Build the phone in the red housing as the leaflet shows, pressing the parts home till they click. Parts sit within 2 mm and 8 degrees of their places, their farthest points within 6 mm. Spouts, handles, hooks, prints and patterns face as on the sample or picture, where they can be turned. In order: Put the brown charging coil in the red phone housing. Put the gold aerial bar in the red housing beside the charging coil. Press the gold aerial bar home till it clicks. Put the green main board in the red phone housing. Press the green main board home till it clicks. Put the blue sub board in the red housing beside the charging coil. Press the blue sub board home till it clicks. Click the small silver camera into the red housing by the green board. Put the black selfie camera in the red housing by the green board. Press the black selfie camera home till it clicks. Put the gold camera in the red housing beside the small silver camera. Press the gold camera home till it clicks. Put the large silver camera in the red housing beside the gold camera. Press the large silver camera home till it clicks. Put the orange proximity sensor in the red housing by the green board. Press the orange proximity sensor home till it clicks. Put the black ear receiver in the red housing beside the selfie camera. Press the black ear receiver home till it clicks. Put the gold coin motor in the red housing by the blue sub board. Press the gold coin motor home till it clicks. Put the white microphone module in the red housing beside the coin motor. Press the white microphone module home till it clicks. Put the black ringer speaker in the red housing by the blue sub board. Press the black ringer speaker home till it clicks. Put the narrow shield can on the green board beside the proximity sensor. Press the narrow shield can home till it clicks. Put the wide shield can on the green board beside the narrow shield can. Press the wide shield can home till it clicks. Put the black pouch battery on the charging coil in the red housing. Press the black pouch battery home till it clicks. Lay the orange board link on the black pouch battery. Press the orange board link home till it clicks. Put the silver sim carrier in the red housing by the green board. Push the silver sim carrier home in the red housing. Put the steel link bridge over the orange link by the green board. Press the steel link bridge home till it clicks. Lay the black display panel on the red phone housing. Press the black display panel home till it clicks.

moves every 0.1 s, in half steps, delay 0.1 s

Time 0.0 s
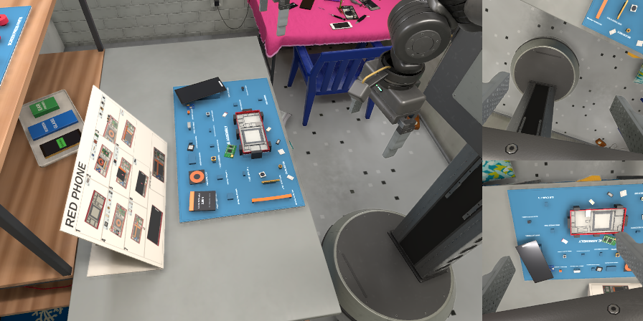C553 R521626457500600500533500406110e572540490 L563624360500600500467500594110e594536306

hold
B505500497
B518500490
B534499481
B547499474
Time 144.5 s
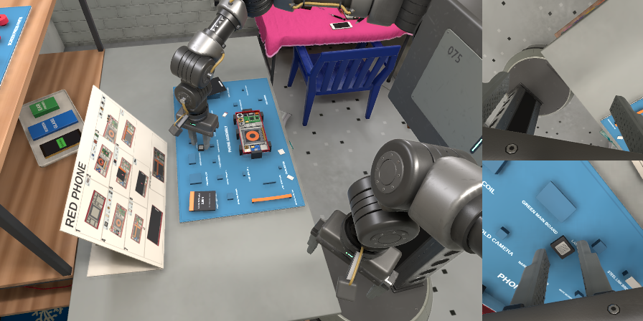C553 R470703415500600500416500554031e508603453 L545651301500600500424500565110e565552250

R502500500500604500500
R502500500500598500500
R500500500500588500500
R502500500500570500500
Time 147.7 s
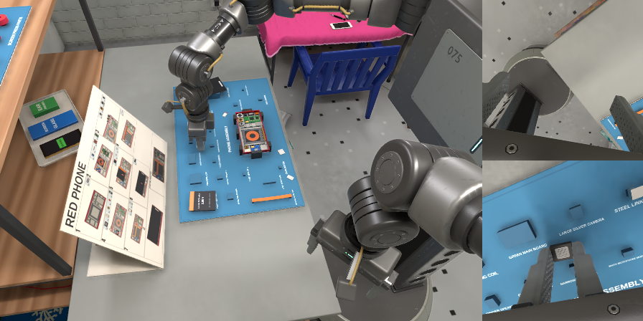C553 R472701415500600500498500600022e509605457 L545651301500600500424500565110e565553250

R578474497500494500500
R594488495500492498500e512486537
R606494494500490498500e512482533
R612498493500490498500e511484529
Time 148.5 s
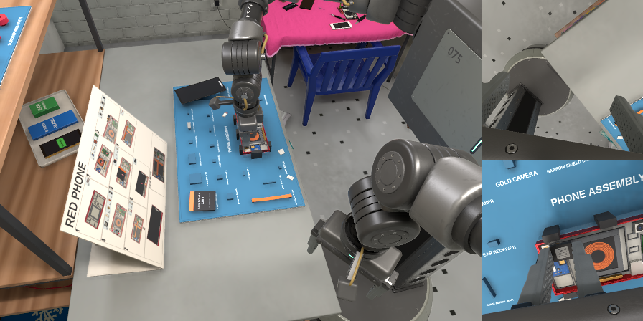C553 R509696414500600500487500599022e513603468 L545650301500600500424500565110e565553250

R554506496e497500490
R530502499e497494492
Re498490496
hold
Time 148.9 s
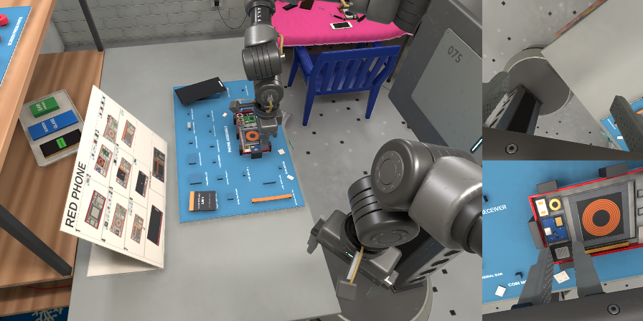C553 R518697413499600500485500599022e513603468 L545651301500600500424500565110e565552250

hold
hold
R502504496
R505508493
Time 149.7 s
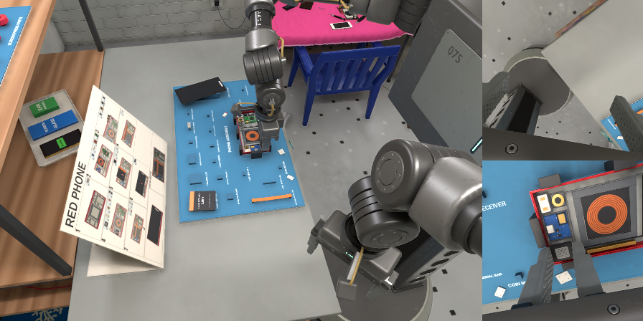C553 R518700412500600500485500599022e512604466 L545651301500600500424500565110e565552250

hold
hold
R500500500
R500500500500500498510
R500500500500500498504
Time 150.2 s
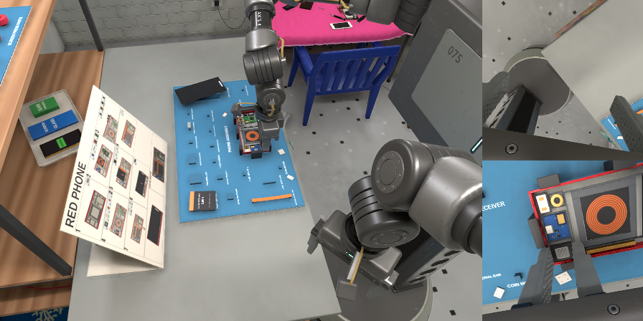C553 R518700412500600500485500599022e512604467 L545651301500600500424500565110e565552250

hold
hold
hold
hold
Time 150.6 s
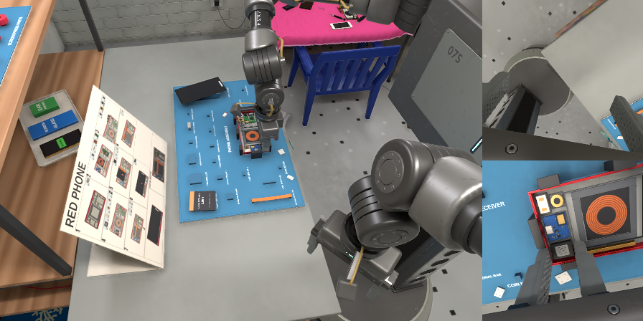C553 R518700413500600500485500599026e512604467 L545651301500600500424500565110e565552250

hold
R500500500500500500474
R498498500
hold
R498500500
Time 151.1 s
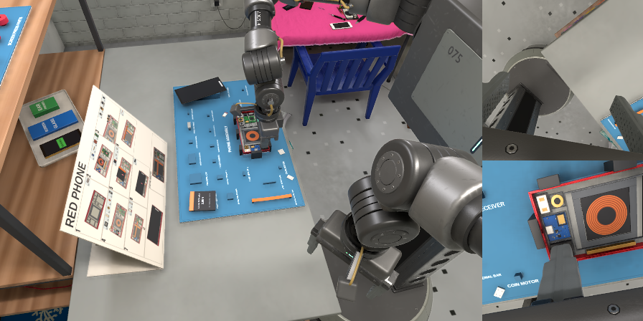C553 R518699413500600500485500599000e512604467 L545651301500600500424500565110e565552250

R500504500
R500508500
R502510500
R502512500
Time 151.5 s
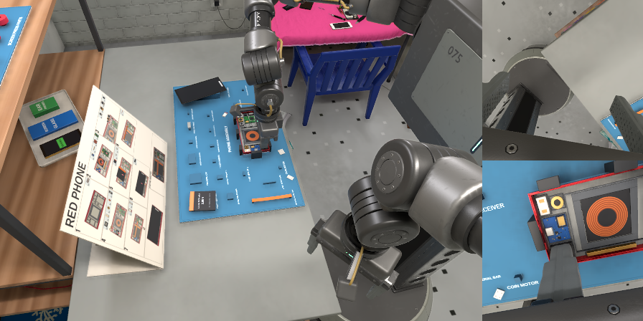C553 R518700413500600500485500599000e512605467 L545651301500600500424500565110e565552250

R500512500
R500514500
hold
hold
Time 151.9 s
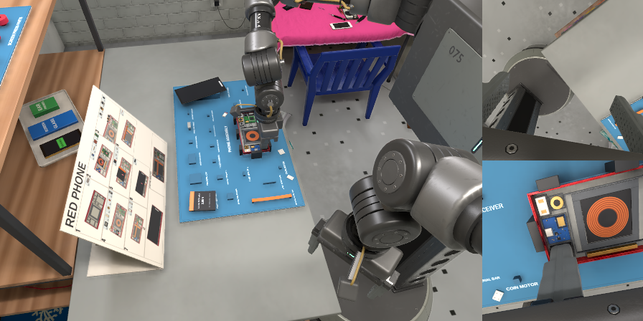C553 R518701413500600500485500599000e513605467 L545650301500600500424500565110e565552250

hold
R500498500
R502484498500496500500
R512476483500482500500
R528476463500466500528
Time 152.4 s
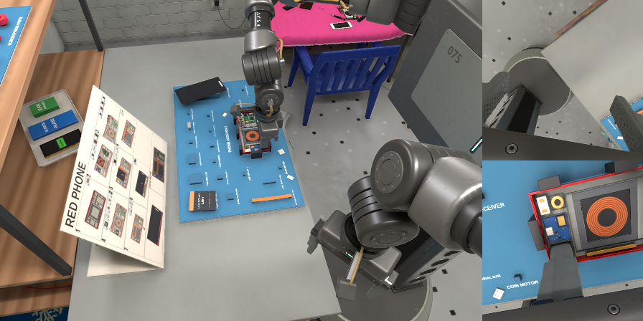C553 R518699412500600500483500599000e512605467 L545651301500600500424500565110e565553250

R545482440500444500500e474488429
R554490425500430500500e468478397
R559498419500420500500e468482383
R559508421500422500500
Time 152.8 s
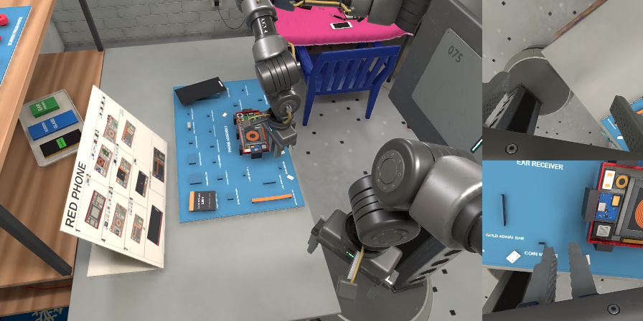C553 R528696399500600500442500581028e507601448 L545651301500600500424500565110e565553250

R553528434500432498500
R540546449500448498500
R521538471500470500500
R509518489
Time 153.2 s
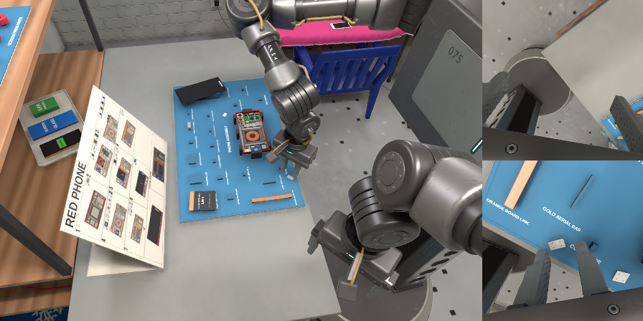C553 R536702388500600501417500556028e505606435 L545650301500600500424500565110e565552250

hold
hold
hold
R498502500
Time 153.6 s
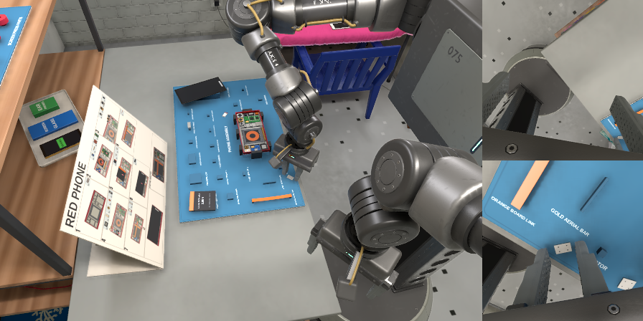C553 R537703388500600500416500554028e505608432 L545650301500600500424500565110e565552250

R498506500
R498510500
R500512500
R500512500
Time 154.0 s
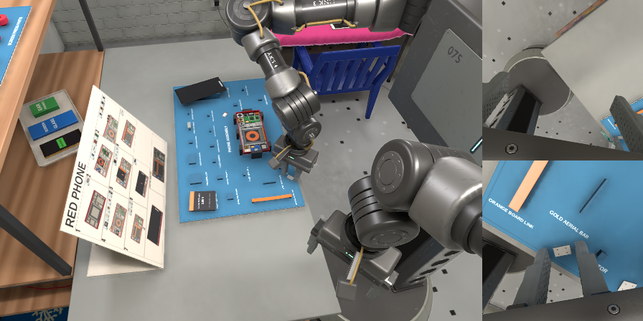C553 R536705388500600500416500554028e505609432 L545651301500600500424500565110e565552250

R502510500
hold
R500502500
hold
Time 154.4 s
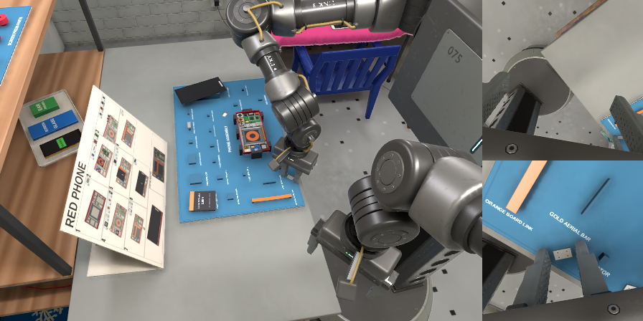C553 R536706388500600500416500554028e506611432 L545651301500600500424500565110e565552250

R500500500500500500484
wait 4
R500500500500500500493
hold
hold
R500488500
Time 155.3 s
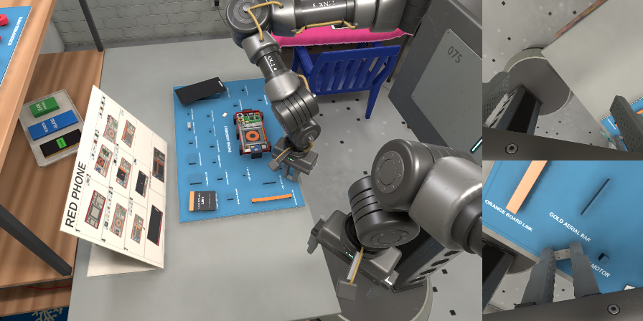C553 R536706388500600501416500554017e506611432 L545651301500600500424500565110e565552250

R500476502500502500500
R495462513500506500500
R491458525500512500500
R481464542500518500500
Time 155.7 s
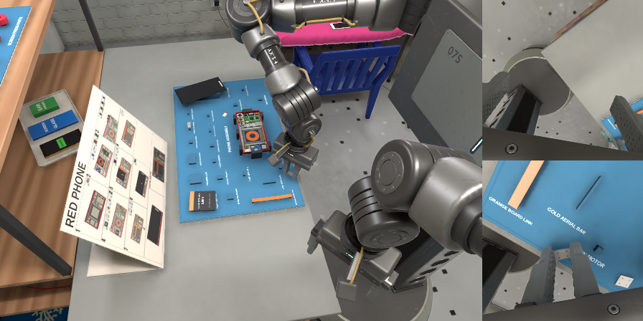C553 R536700390500600500418500557017e505605435 L545651301500600500424500565110e565552250

R477476559500524500500
R470486574500532498500e513474597
R467490584500536500500
R462494591500540500500
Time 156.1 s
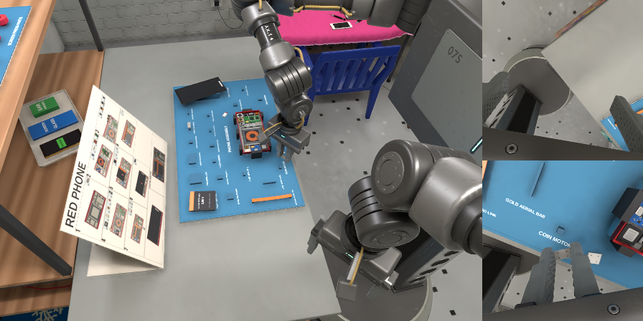C553 R531697401501600500428500570017e506602447 L545651301500600500424500565110e565553250

R463498597500542500500
R459500599500544500500
R459502601500544500500
R461504595502542502500
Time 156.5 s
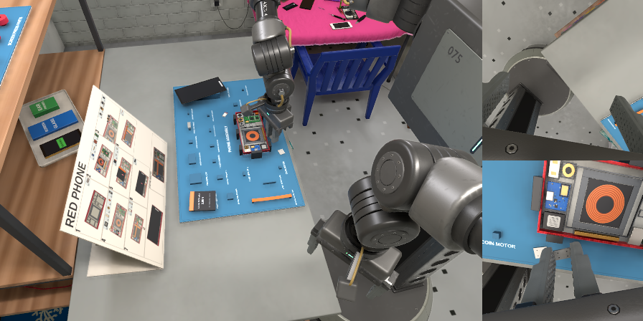C553 R522696422501600499454501589017e517599476 L545651301500600500424500565110e565552250

R462506591502540502500e552494583
R467506580502536500500e546494567
R472506568500530500500e542498554
R478506551500522500500e531498541
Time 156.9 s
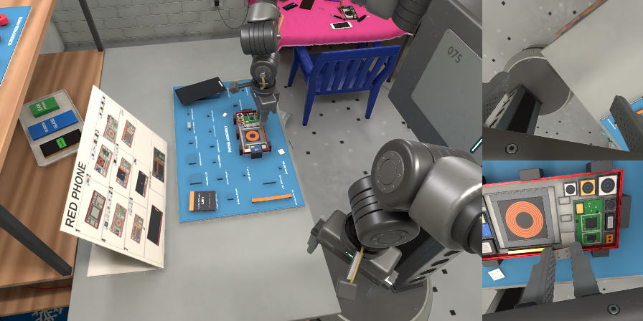C553 R516698438501600500477500597017e526599490 L545651301500600500424500565110e565553250

R484504538500516500500
R492502521
hold
hold
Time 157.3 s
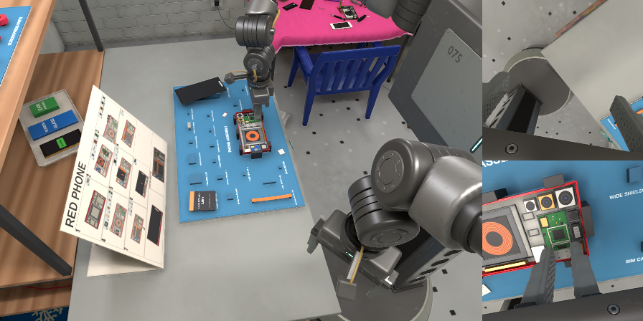C553 R514698443501600500484500599017e529599493 L545650301500600500424500565110e565552250

hold
hold
R500504500
R500508500500502502500
R500512498
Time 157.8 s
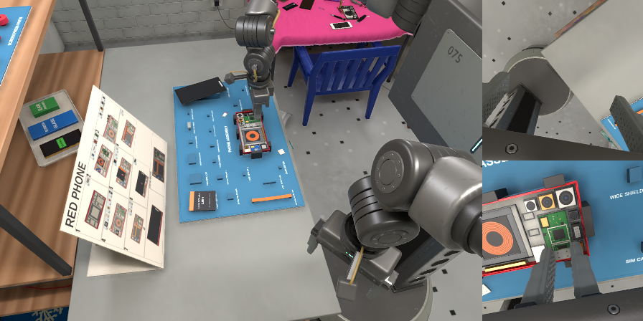C553 R514699443501600500484500599017e529599493 L545651301500600500424500565110e565552250

R500512498
hold
R500504500500500500510
R500500500500500500504
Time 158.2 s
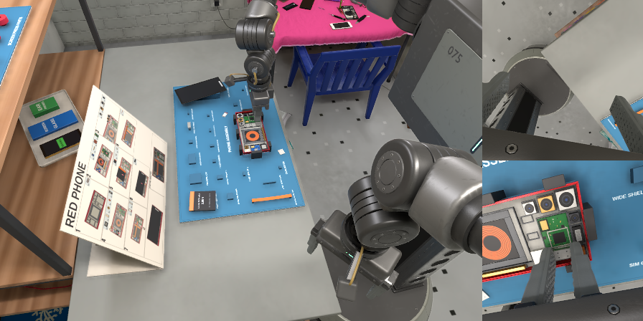C553 R513700443500600500485500599017e529600493 L545651301500600500424500565110e565552250

hold
R500496500
R502492500
hold
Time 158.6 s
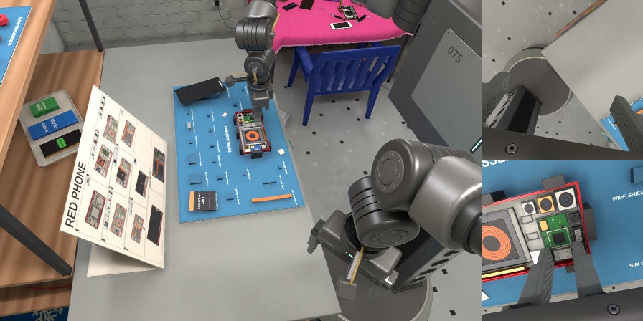C553 R513700443500600500485500599021e529600493 L545651301500600500424500565110e565552250

hold
hold
R500500500500500500478
hold
hold
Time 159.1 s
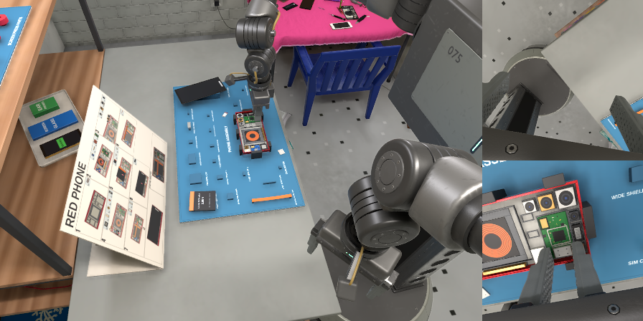C553 R514700443500600500485500599021e529600493 L545651301500600500424500565110e565552250

hold
hold
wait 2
R500504500
R500508500
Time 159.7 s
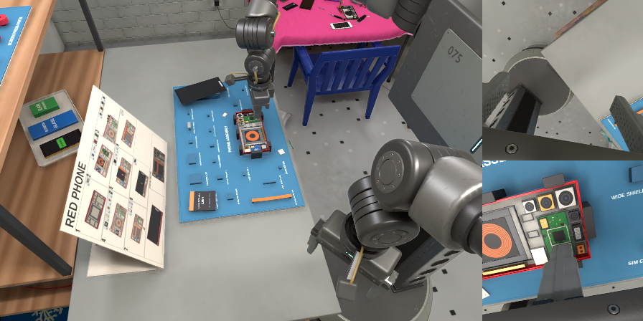C553 R514700443500600500485500599000e529600493 L545651301500600500424500565110e565552250

R500512500
R500510500
R500512500
R500514500
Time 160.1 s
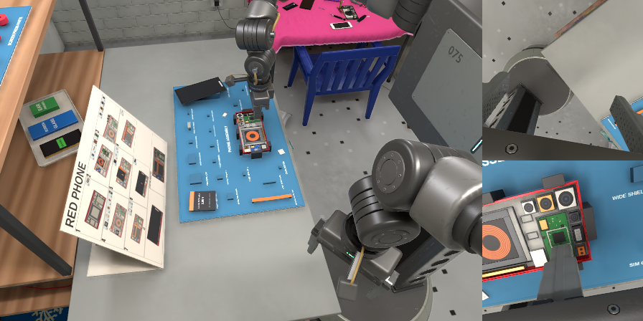C553 R514701443500600500485500599000e529600493 L545650301500600500424500565110e565552250

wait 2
R500518500
R500522500
hold
R500522500
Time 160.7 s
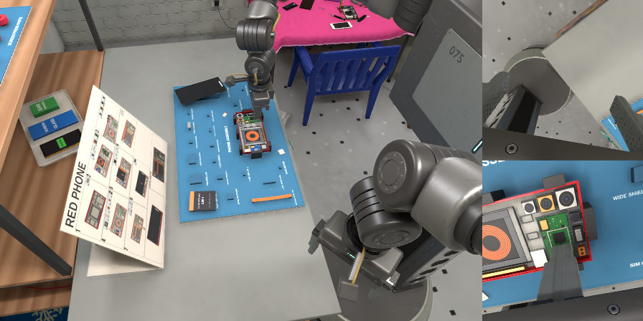C553 R514701443499600500485499599000e529601493 L545650301500600500424500565110e565552250

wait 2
R500502500
R502484498
R508476485498496498500
R518474468500492500528
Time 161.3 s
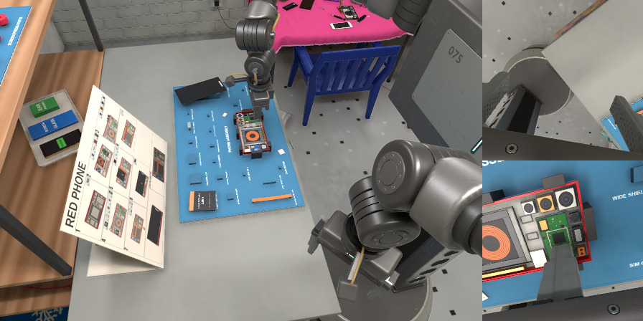C553 R513699443500600500485500599000e529600493 L545651301500600500424500565110e565553250

R532482448500486500500
R540488431500482500500e458494446
R545494418500478500500
R548498414500478500500
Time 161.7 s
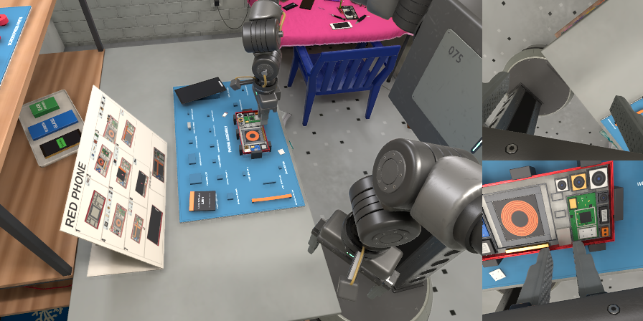C553 R520696432500600500475500597028e521598483 L545650301500600500424500565110e565552250

R549506416500478500500
R547514422500480498500
R537530437500482500500
R527542453500488500500
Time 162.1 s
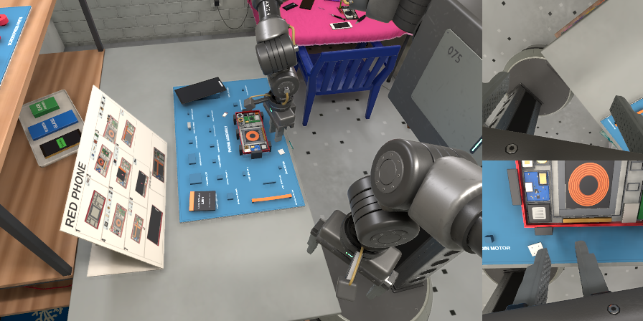C553 R529698416500600500462500592028e512603466 L545650301500600500424500565110e565552250

R515536474500494500500
hold
hold
hold
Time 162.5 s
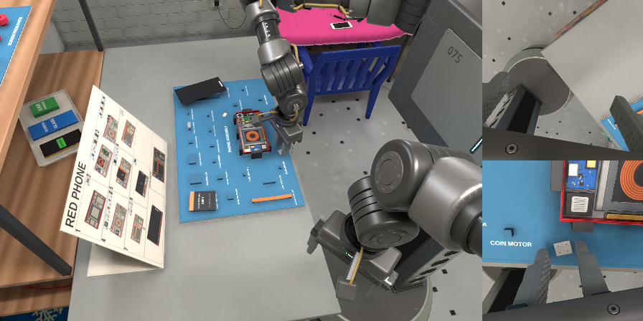C553 R532703412500600501458499591028e511607461 L545651301500600500424500565110e565552250

hold
R498502500
R498506500
R500512500e498504502
